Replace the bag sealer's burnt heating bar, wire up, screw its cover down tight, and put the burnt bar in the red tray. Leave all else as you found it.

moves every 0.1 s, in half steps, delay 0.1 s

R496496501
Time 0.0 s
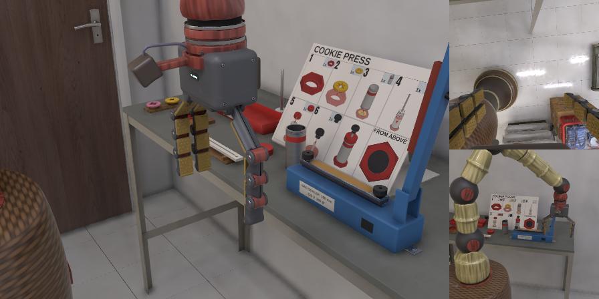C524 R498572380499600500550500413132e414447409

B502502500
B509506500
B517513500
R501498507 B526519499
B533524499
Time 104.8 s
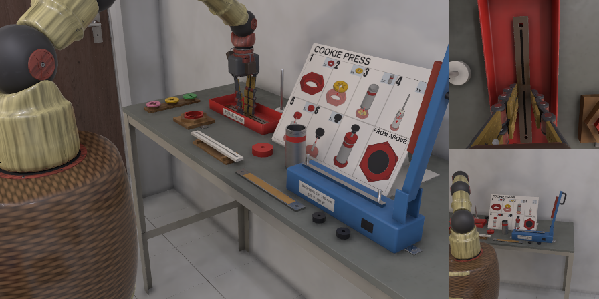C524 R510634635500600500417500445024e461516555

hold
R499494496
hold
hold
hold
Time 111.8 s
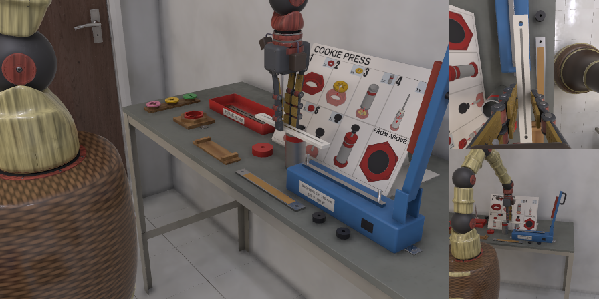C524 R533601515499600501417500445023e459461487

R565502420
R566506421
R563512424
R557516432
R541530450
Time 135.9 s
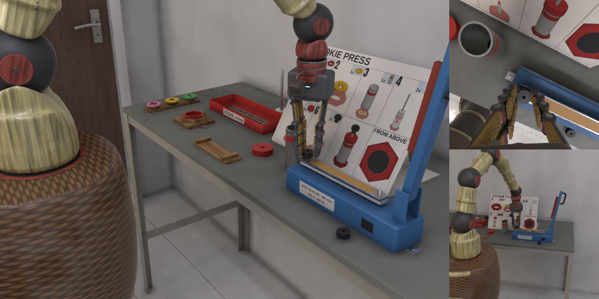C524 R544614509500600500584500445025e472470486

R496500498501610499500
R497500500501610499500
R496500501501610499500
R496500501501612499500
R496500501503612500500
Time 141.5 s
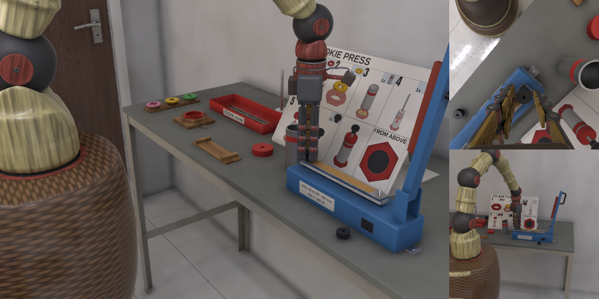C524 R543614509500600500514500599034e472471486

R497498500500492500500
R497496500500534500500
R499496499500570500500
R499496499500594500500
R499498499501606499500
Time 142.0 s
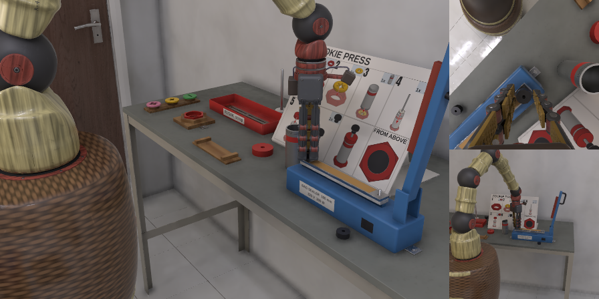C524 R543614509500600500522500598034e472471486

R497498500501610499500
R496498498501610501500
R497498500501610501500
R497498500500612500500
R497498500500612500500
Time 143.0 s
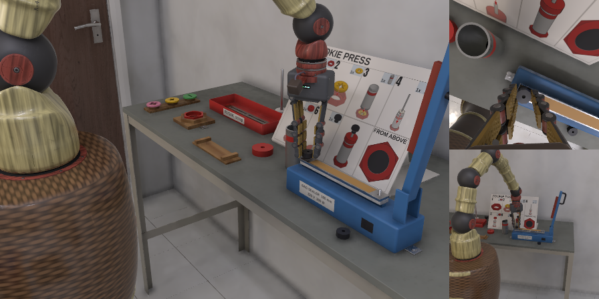C524 R544614509500600500581500442025e472471486

R496498501500610500500
R496498501503610500500
R497498500501612499500
R499498501501612499500
R499498501503612500500
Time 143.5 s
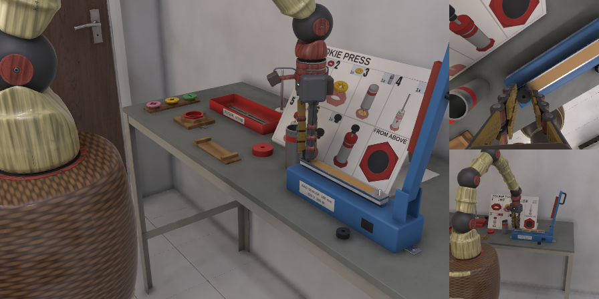C524 R543614509500600499495499400025e472471486

R499498501503612500500
R499498501501610499500
R499498501501610499500
R499498501501612499500
R499498501501612499500
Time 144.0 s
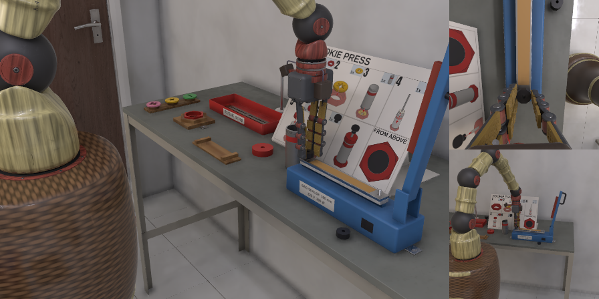C524 R543614509500600499414499449025e472471486

R499498501501610499500
R499498501501610499500
R499498499501612499500
R499498499501608499510
R499498499501590499508
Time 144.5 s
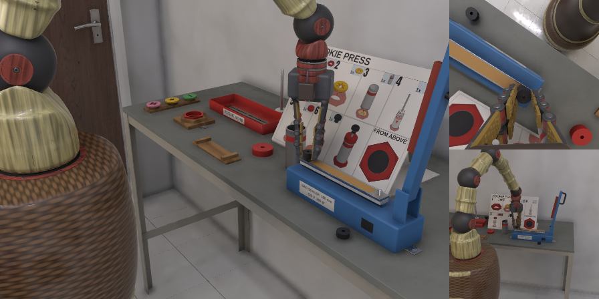C524 R543614509499600500411499545025e472471486

R499498499500566497500
R497498500500536497500
hold
hold
R499496499
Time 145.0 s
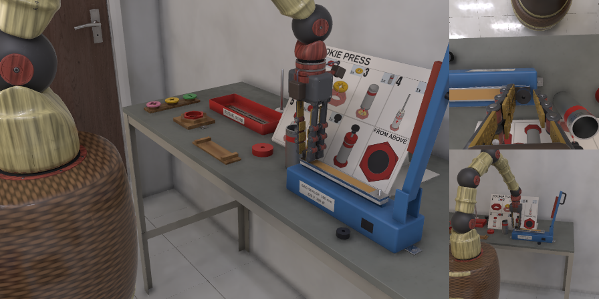C524 R543614509500600500444500583033e472471486

hold
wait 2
R499496499500464500500
R499496499500428500500
R499496499500404500500
R497498500500394500500
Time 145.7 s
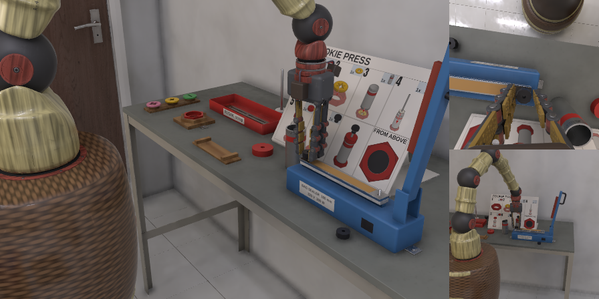C524 R543614509500600500425500566033e472471486

R497498500499390501500
R497498500499390501500
R500496500500390500500
R499496499500388500500
R499496499500388500500
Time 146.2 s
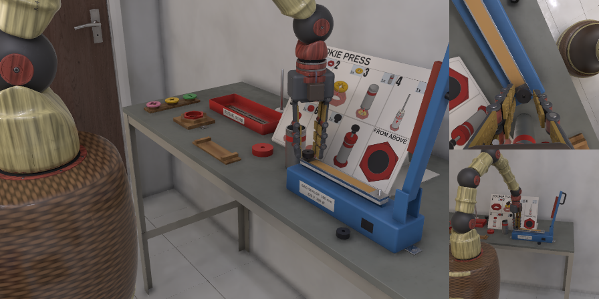C524 R543614509500600500403500476033e472471486

R497496500500390500500
R497496500500390500500
R499496499500390500500
R499498499500388500500
R499498499499388499500
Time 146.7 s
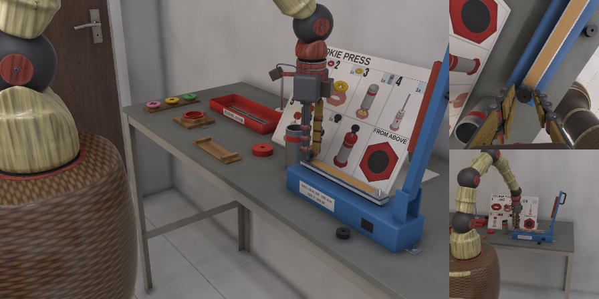C524 R543614509500600500468500405033e472471486

R497498500499390499500
R497496500500390500500
R499496499500388500500
R499496499500388500500
R499498499500390500500
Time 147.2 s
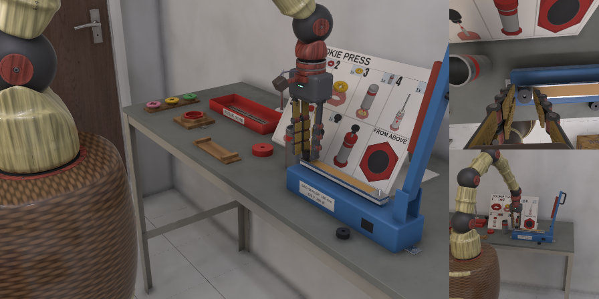C524 R543614509500600500562500422033e472471486

R499498499500390500500
R499496499499390499500
R497496500499388499500
R497496500500388500500
R497498500500390500500
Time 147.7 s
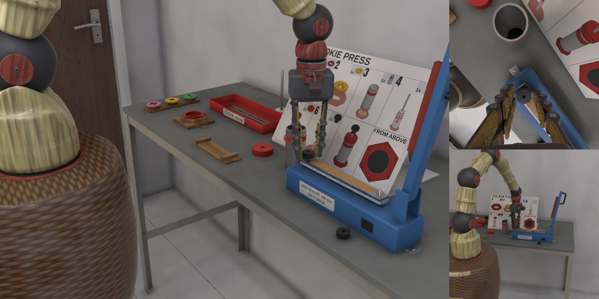C524 R543614509500600500600500510033e472471486

R499496499500390500500
R499496499499390499500
R499496499499388499500
R497498500500392500484
R497498500500412500500
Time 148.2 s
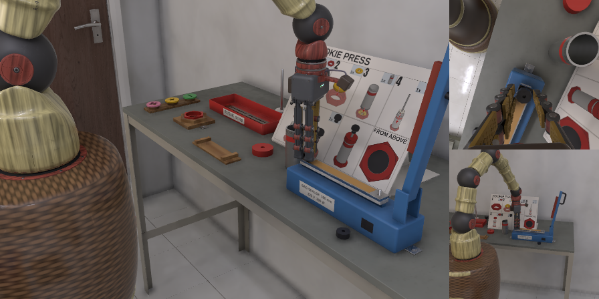C524 R543614509500600500546500589033e472471486

R499496499500436500500
R499496499500464500500
R499496499500492500500
R499496499500534500500
R499496499500570500500
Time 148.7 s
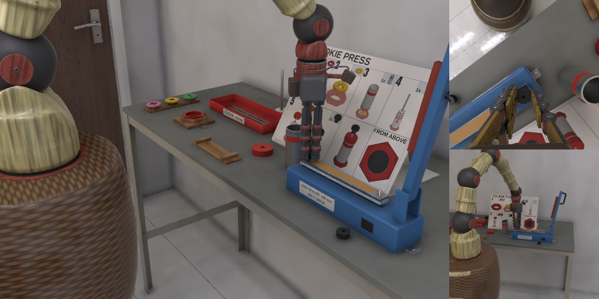C524 R543614509500600500499500600026e472471486

R499496499500594500500
R497496500500606500500
R497496500500610500500
R497496500500610500500
R496496498500612500500
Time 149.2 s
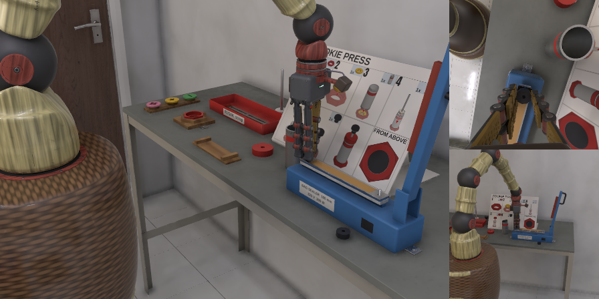C524 R543614509500600500572500570025e472471486

R496496498501612499500
R496496498501612499500
R497496500501610499500
R497496500500610500500
R497496500501610499500
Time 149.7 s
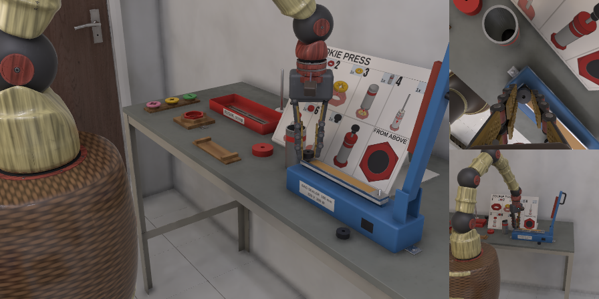C524 R544614509500600500598500478025e472471486

R497496500501612499500
R496496501501612499500
R496496501501612501500
R496496501503610500490
R499496501501610499500
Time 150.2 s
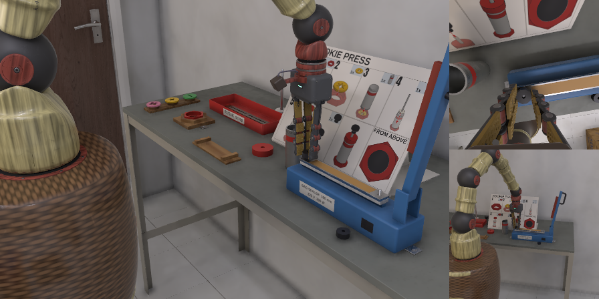C524 R543614509500600500534500406025e472471486

R499496501501612499500
R499496501503612500500
R499496501503610500500
R499496501501610499500
R499496501501612499500
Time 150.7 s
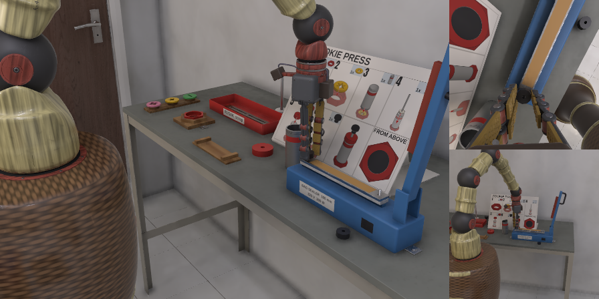C524 R543614509500600499440499420025e472471486

R499496501501612499500
R499496501501612499500
R499496501501612499500
R500496500501610499500
R500496500501610499500
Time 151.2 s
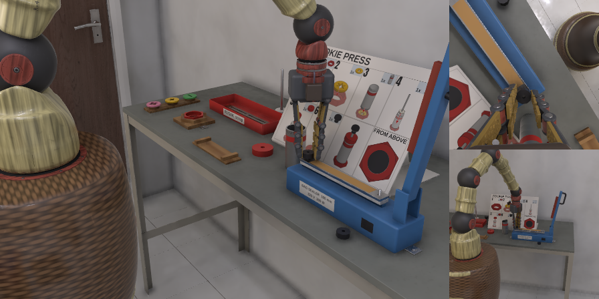C524 R543614509499600499400499507025e472471486

R500496500501608499510
R499496499500590497509
R499496499500566497500
R499496499501536499500
hold
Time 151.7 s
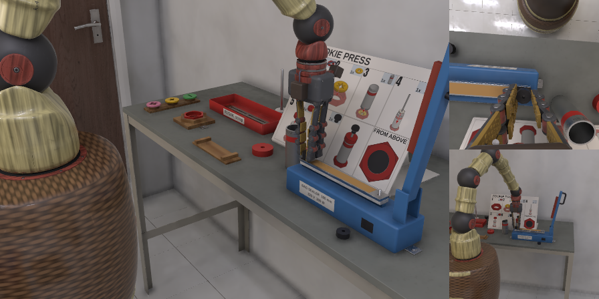C524 R543615509499600500439500579025e472471486

hold
hold
hold
hold
R497496500499464499500
R497496500499428499500
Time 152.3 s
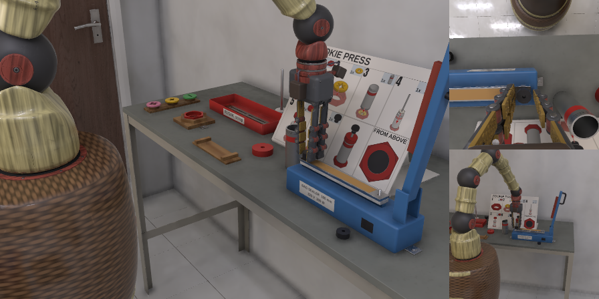C524 R543614509500600500443500582034e472471486

R497498500500404500500
R499498499500394500500
R499498499500390500500
R499496499500390500500
R497496500500390500500
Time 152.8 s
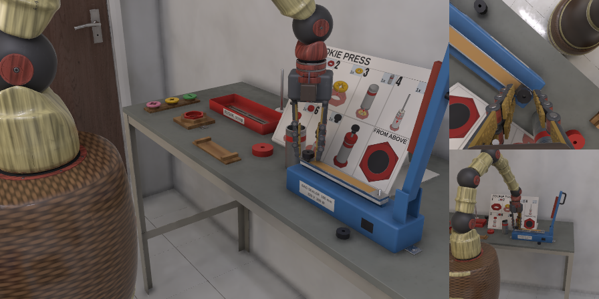C524 R543615509500600500401500515034e472471486

R499496499499388499500
R499496499499388499500
R497496500500390500500
R497496500499390501500
R499498499499388501500
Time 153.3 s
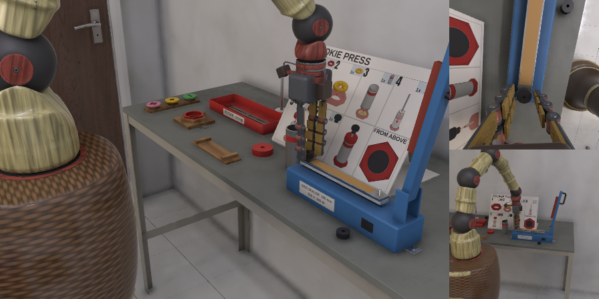C524 R543614509500600500434500425034e472471486

R499498499500388500500
R499498499500390500500
R497496500499390499500
R497496500499390499500
R497496500500388500500
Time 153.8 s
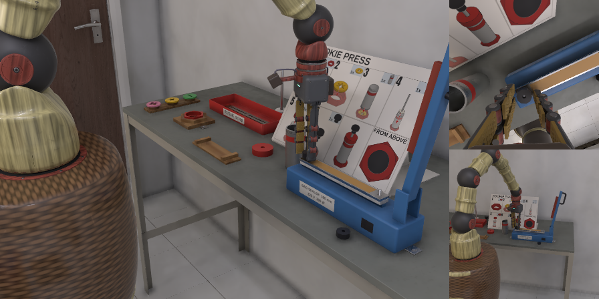C524 R543614509500600500527500404034e472471486

R499498499500388500500
R499498499500390500500
R499496499500390500500
R499496499500390500500
R499496499499388499500
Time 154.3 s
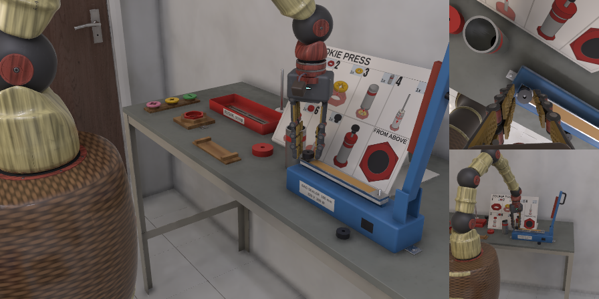C524 R543614509500600500595500470034e472471486

R497498500499388499500
R499496501500390500500
R497496500500390500500
R499496499500388500500
R499498499499388499500
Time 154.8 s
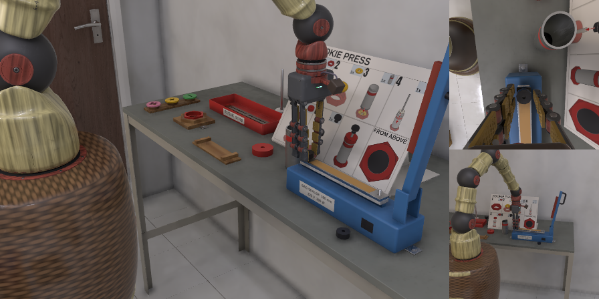C524 R543614509500600500577500564034e472471486

R499498499499394499483
R497496500500412500500
R497496500500434500500
R499496499500464500500
R499498499500494500500
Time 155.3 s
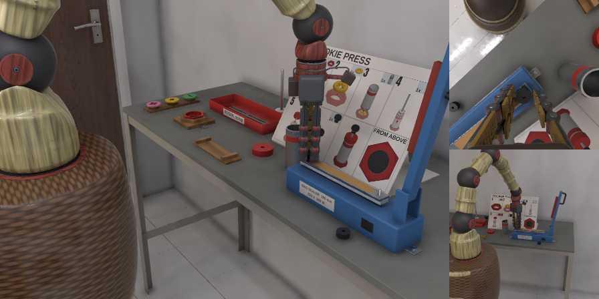C524 R543614509500600500503500600033e472471486

R499496499500534500500
R499496499500570500500
R499496499500594500500
R499496499500606500500
R499496499500610500500
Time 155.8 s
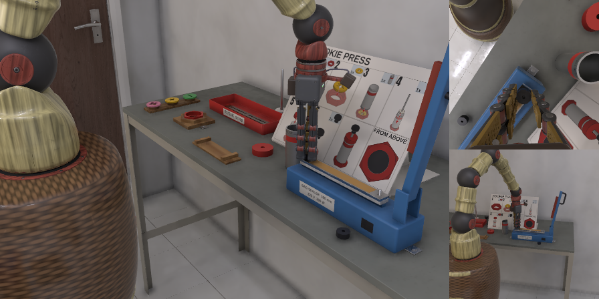C524 R543614509500600500539500592025e472471486

R499496499500612500500
R499496499500612500500
R496496498501610499500
R496496498501610499500
R496496498500612500500
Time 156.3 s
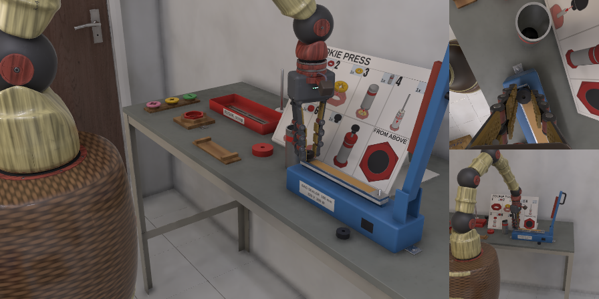C524 R544615509500600500598500517025e472471486

R496496498500612500500
R496496498501610499500
R496496498501610499500
R496496501500612500500
R496496501501612501500
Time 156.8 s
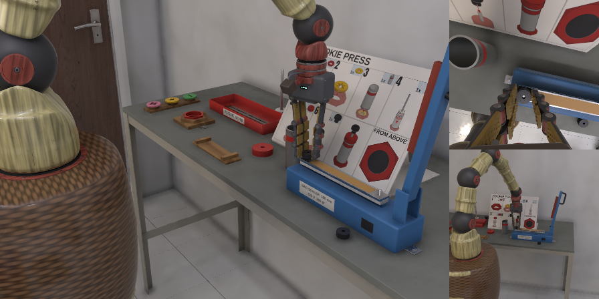C524 R544615509500600500568500427025e472471486

R496496501501612501500
R496496501501610499500
R496496501501610499500
R496496501503610500500
R497496503503612500500
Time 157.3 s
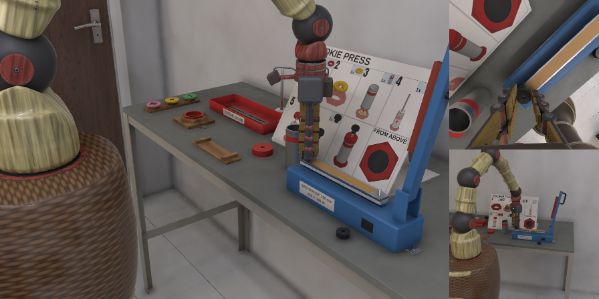C524 R543615508500600499476499403025e472471486

R497496503503612500500
R499496501501612499500
R499496501501610499500
R499496501501610499500
R499496501501612499500
